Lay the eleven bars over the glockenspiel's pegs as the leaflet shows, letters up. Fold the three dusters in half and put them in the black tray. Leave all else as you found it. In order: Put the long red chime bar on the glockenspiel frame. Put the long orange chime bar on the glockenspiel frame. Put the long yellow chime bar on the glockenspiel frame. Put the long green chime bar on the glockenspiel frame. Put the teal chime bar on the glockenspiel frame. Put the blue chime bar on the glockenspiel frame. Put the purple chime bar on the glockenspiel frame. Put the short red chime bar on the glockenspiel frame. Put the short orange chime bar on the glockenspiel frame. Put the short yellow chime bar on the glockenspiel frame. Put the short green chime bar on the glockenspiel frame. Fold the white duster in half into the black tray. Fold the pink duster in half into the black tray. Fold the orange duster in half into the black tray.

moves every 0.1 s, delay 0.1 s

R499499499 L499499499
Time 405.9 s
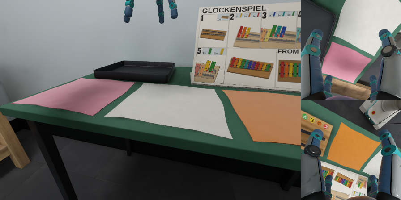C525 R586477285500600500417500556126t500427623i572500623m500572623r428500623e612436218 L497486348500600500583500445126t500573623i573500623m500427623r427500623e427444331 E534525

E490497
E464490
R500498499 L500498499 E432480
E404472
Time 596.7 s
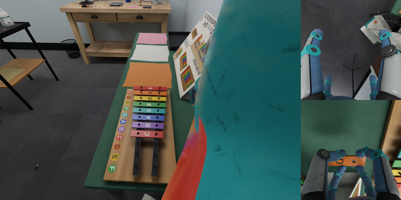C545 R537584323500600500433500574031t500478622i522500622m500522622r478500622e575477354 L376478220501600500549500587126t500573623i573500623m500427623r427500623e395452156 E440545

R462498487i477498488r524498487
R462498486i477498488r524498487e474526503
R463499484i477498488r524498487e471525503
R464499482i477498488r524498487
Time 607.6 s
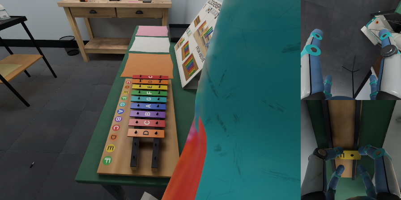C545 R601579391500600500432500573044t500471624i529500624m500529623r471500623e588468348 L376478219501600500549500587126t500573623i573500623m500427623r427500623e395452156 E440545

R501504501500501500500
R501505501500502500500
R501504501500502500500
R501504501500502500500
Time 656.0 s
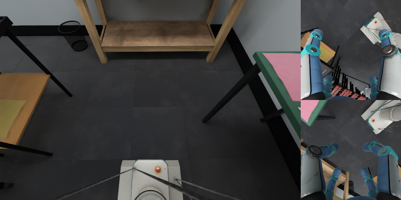C560 R562509323500600500400500499066t500460623i539500623m500539623r461500623e620467281 L430473333500600499600500501126t500573623i573500623m500427623r427500623e384447285 E500560

B510503471
B513502463
R501499499 L501499500 B516501456
B519499451
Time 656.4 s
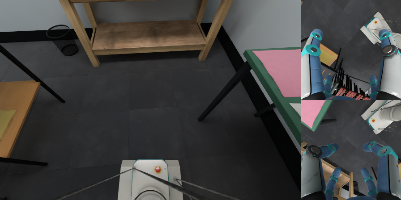C560 R562510323500600500400500499066t500460623i539500623m500539623r461500623e620467282 L430473334500600499600500501126t500573623i573500623m500427623r427500623e383447283 E500560

B523497447
L501499502 B526495442
R501500501 B528494439
B530492440
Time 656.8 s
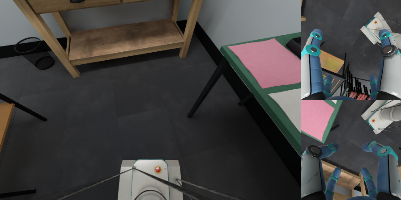C560 R562510323500600500400500499066t500460623i539500623m500539623r461500623e619467283 L430473334501600499600500501126t500573623i573500623m500427623r427500623e383447280 E500560

B532489447
L500499499 B534487449
B535485444
B537483440
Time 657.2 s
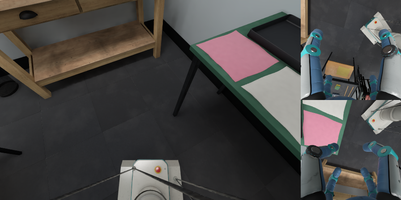C560 R562510323500600500400500499066t500460623i539500623m500539623r461500623e619467282 L430473334500600499600500501126t500573623i573500623m500427623r427500623e383447280 E500560

B539480440
B540478440
L500499500 B541476438
B541474438
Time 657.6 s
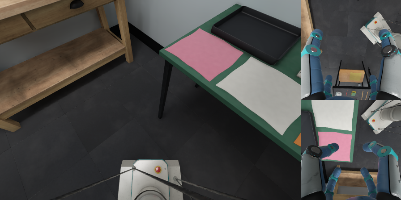C560 R562510323500600500400500499066t500460623i539500623m500539623r461500623e621467281 L430473334500600499600500501126t500573623i573500623m500427623r427500623e385447286 E500560

R502499500 B540472440
B539469442
B538467445
B536465448
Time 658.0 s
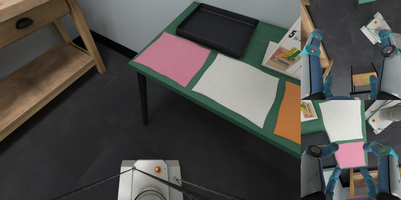C560 R562510323500600500400500499066t500460623i539500623m500539623r461500623e619467282 L431473334500600499600500501126t500573623i573500623m500427623r427500623e383447280 E500560

B533463451
B531461456
B529459461
B526457466
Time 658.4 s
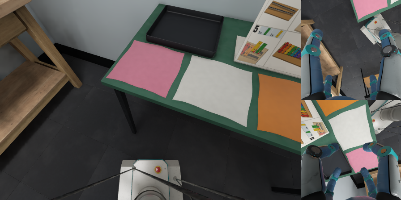C560 R562510323500600500400500499066t500460623i539500623m500539623r461500623e620467282 L431473334500600499600500501126t500573623i573500623m500427623r427500623e383447281 E500560

B523455472
B520454479
B517452485
R499498499 B513451491
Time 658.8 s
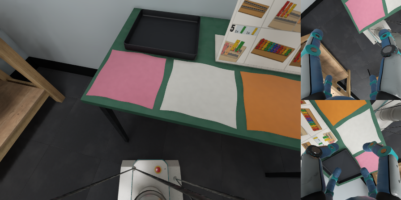C560 R562510323500600500400500499066t500460623i539500623m500539623r461500623e620467281 L430473334500600499600500501126t500573623i573500623m500427623r427500623e384447283 E500560

B509450498
B505449505
L499498496 B501448513
hold
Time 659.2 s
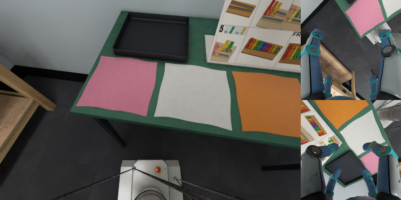C560 R562510323500600500400500499066t500460623i539500623m500539623r461500623e621467280 L430473334500600499600500501126t500573623i573500623m500427623r427500623e384447285 E500560

hold
hold
hold
L503498500
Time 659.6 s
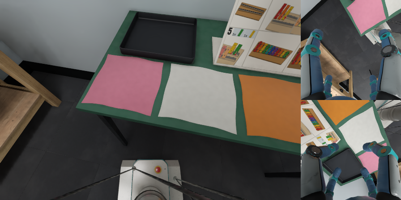C560 R562510323500600500400500499066t500460623i539500623m500539623r461500623e621467281 L430473334500600499600500501126t500573623i573500623m500427623r427500623e384447285 E500560

hold
hold
hold
hold
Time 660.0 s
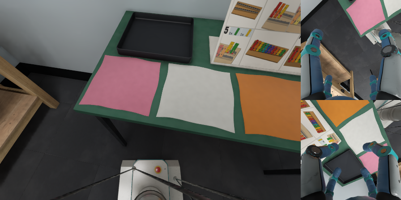C560 R562510323500600500400500499066t500460623i539500623m500539623r461500623e621467281 L430473334500600499600500501126t500573623i573500623m500427623r427500623e384447285 E500560

hold
Rt500499501i503500500m500502501r497500500 B500500500
Rt500491502i516500502m500509502r484500501
R499499500t500481503i533500499m500520502r467500499
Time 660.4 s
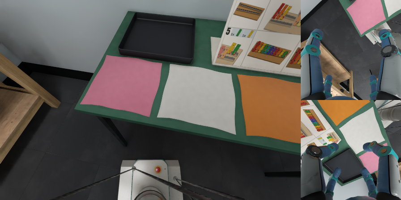C560 R562510323500600500400500499067t500460623i540500623m500540623r459500623e621467280 L430473334500600500600500501126t500573623i573500623m500427623r427500623e385447287 E500560

R504499496500501500500t500473500i544500491m500528500r456500491 L504499500500501500500
Rt500475498i537500488m500526498r463500489
R500498497i524500489r473500486 L500497497
R497499502500499500500i516500490r485500490 L496499499500499500500
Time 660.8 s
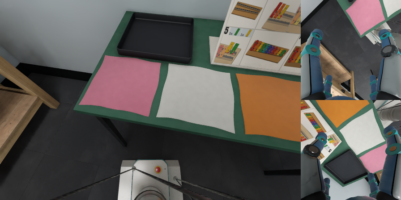C560 R563510322500600500400500500124t500431624i584500617m500568624r416500617e621467281 L431473334500600500600500500126t500573623i573500623m500427623r427500623e385447286 E500560

R498499503m500502499r491500493
Ri506500495 L500499499
R500498498i502500498 Li501500500r499500500
Li507500497r493500497
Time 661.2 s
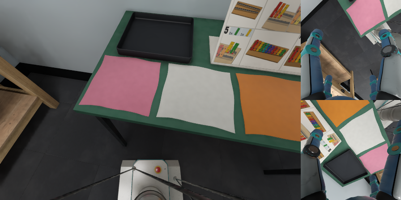C560 R562510323500600500400500500126t500427623i595500609m500572623r404500609e621467280 L431473334500600499600500501126t500573623i573500623m500427623r427500623e384446285 E500560

L498499498i513500493r487500493
Li519500488r481500488
hold
Li512500491r488500491
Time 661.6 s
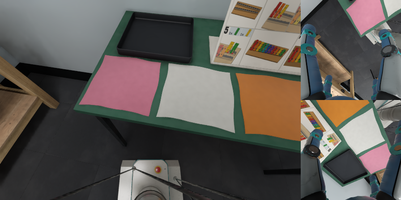C560 R562510323500600500400500500126t500427623i596500609m500572623r404500608e621467280 L430473334500600499600500501126t500573623i589500614m500427623r411500614e384447285 E500560

Li507500494r493500494
hold
hold
R500499499 B501499497
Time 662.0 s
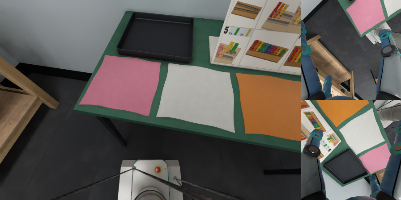C560 R562510323500600500400500500126t500427623i596500609m500572623r404500608e621467281 L430473334500600499600500501126t500573623i596500609m500427623r404500609e384447285 E500560

B503499484
B506499466
L502499500 B509498453
B510496452
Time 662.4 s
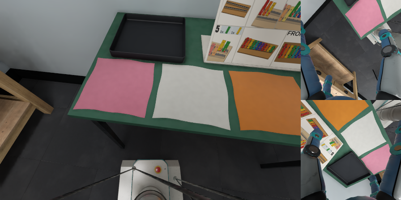C560 R562509323500600500400500500126t500427623i596500609m500572623r404500608e620467283 L430473334501600500600499501126t500573623i596500608m500427623r404500608e383447283 E500560

R501500501 B508495462
B505493480
B505492495
R498497496 L498497495 B515491499
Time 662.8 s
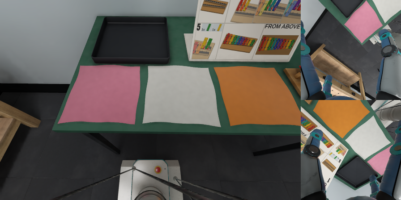C560 R562510323500600500400500499126t500427623i596500609m500572623r404500608e621467280 L431473334500600499600500501126t500573623i596500608m500427623r404500608e385447285 E500560

B529491502
B541493513
B544494520
B540495520
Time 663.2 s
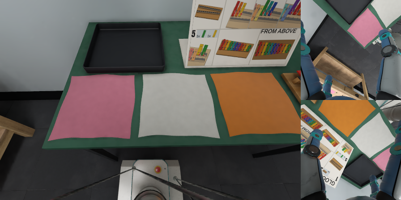C560 R562510323500600500400500500126t500427623i596500609m500572623r404500608e620467278 L430473334500600499600500501126t500573623i596500608m500427623r404500608e384447283 E500560

B528495521
B513495522
hold
hold
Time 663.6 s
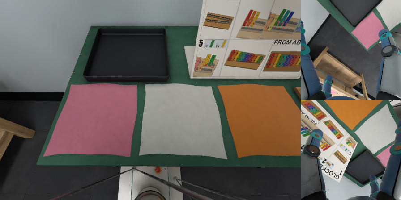C560 R562509323500600500400500499126t500427623i596500609m500572623r404500608e621467281 L430473333500600500600500501126t500573623i596500608m500427623r404500608e384447285 E500560

hold
hold
hold
hold
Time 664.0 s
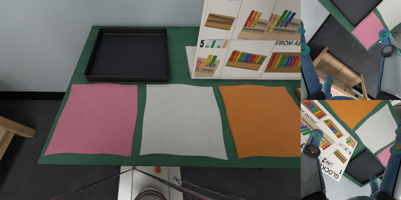C560 R562510323500600500400500500126t500427623i596500609m500572623r404500608e620467280 L430473334500600499600500501126t500573623i596500608m500427623r404500608e384447285 E500560

hold
hold
hold
R499500497500498500500t500506500m500494500 L503502497500502500500t500495500m500505500 B500500500
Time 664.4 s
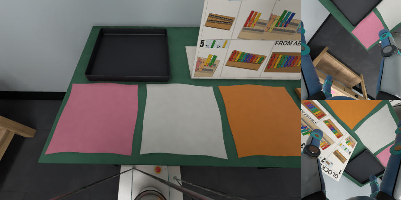C560 R562510323500600500400500500126t500427623i596500609m500572623r404500608e621467281 L430473334500600499600500501126t500573623i596500608m500427623r404500608e384447285 E500560

R499501493500495500500t500513500m500487500 L507505491500504500500t500488500m500512500e498498498
R499503490500491500500 L511510487500505500500t500488500m500512500e497495497
R499505488500489500500t500510500m500489500 L515513485500507500500t500490500m500511500e496495496
R498507486500486500500t500507500m500488500 L519518483500510500500t500493500m500511500e497495497
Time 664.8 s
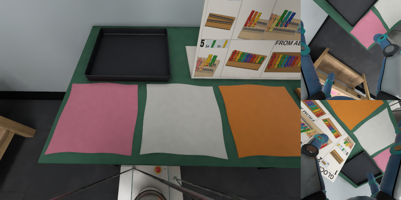C560 R561511320500600500401500490108t500439623i596500609m500560623r404500608e621467280 L434476330500600499600500495109t500561623i596500608m500439623r404500608e384446285 E500560

R498508484500484500500t500505500m500488500 L522521480500511500500t500495500m500511500e499495498
R498509483500482500500t500505500m500488500 L523522478500512500500t500495500m500511500e501501501
R498509483500482500500t500506500m500488500 L524523478500512499500t500495500m500511500e503508504
R497508485500482500500t500507500m500488500 L525524479500513499500t500493500m500511500
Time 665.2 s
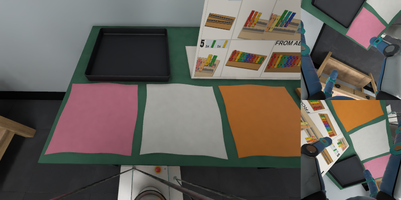C560 R561515314500600500406500465088t500446623i596500609m500547623r404500608e623469278 L444486322500600500597500478090t500554624i596500608m500451623r404500608e383444284 E500560

R497509485500483500500t500508500m500488500 L524524480500513500500t500492500m500512500
R498509486500483500500t500508500m500488500 L524523481500513500500t500492500m500512500
R498509486499482500500t500508500m500495500 L525523481500514500500t500492500m500512500
R498508486499482500500t500509500m500495500 L525523481500514500500t500493500m500506500
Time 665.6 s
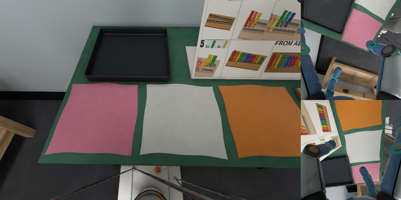C560 R560520308500600500418500442066t500455623i596500609m500534623r404500608e625471276 L454497314500600500591500459068t500545624i596500608m500464624r404500608e387450288 E500560

R497508486500483500500t500512500m500497500 L525523481500514500500t500489500m500505500
R498508487500483500500t500506500m500498500 L525524482500514500500t500488500
R498509488500482500500t500505498i499500501m500489497r502500501 L526524484500515499500t500492498i499500501m500514496r501500501
R498509489500482500500t500503500i501500500m500499500r501500500 L527523485500515499500t500497500i500500501m500501500r500500501
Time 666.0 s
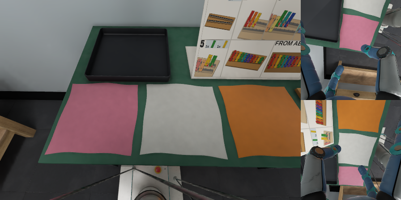C560 R559524302500600500437500423052t500466623i596500609m500531623r404500608e626473274 L466508307500600500580500440050t500533624i596500608m500470624r404500608e394456292 E500560

R497508489500482500500t500506499i499500501m500493498r501500500 L526523485500515500500t500498500
R496508490500483500500t500513496i496500503m500485494r502500502 L524522487501516500500
R496508490500483500500t500501500i499500500m500501500r498500499 L522520489501516500500
R494508491500482500500t500498501i503500497m500506502r500500501 L522519490500515500500
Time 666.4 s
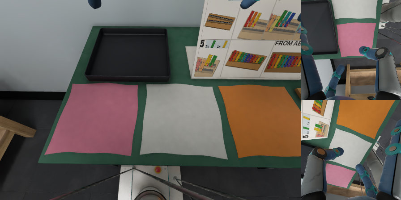C560 R557529297500600500462500407030t500475620i592500612m500519619r405500610e626475274 L478519301500600500561500421046t500530623i596500609m500471623r404500609e406464297 E500560

R493508491500482500500i505500496m500511504r498500499 L522519489500515500500
R492508492500483500500 L521519490500515500500
R490508493500483500500 L521518491500515499500
R489508493500482500500 L521518491500515499500
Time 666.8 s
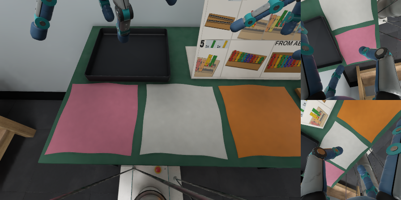C560 R554532295500600500485500401045t500470623i595500609m500529623r404500609e625477275 L486527297499600500545500410046t500530623i596500609m500471623r404500609e413468299 E500560

R490507494500483500500 L520517492500515500500
R491507495500485500500 L517514494500514500500
R492505496500488500500 L514511495500511500500
R494503497500491500500 L510508496501508500500
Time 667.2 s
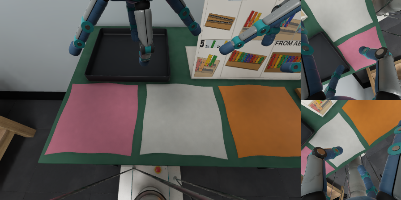C560 R549536292500600500511500401046t500470623i596500608m500529623r404500609e621480277 L495535294500600499523499403046t500530623i596500609m500471623r404500609e424473299 E500560

R496502498500493500500 L507505497501506499500
R498501498 L504502499
hold
L500499499
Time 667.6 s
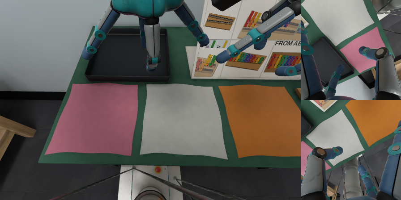C560 R548537292500600500518500402046t500470623i596500608m500529623r404500609e620481278 L497537294500600500517500402046t500530623i596500609m500471623r404500609e426474299 E500560

hold
hold
hold
L500498498
hold
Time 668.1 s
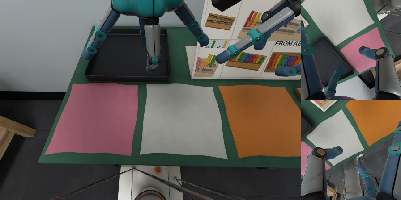C560 R548537292500600500517500402046t500470623i596500608m500529623r404500609e620481278 L497537294500600500518500402046t500530623i596500609m500471623r404500609e426474299 E500560

L500498499
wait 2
R500500499 L500499499
R500504499e499503501 L500503499e501501501
R500509499e499508502 L500509499e501506501
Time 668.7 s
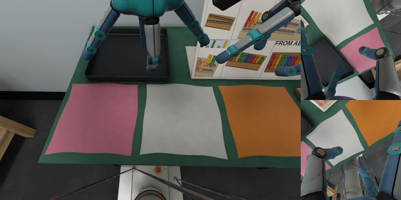C560 R548537292500600500517500402046t500470623i596500608m500529623r404500609e620481278 L497537294500600500518500402046t500530623i596500609m500471623r404500609e426474299 E500560

R500514500e500514501 L499515499e501513501
R500519500e500518501 L500519499e501518500
R500523499e499521501 L500523499e501521500
R500527499e499524500 L500527499e501524500
